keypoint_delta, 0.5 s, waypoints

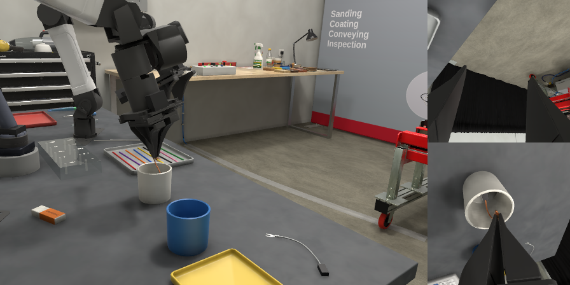R -108 216 655, 33 94 0, 73 -25 63, 2. L -122 204 1084, 46 88 -10, 42 -12 90, 75. Camera 310, 1 28 96, 100 -4 0

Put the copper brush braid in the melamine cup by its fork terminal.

R512541503492502499486506493 L500500500
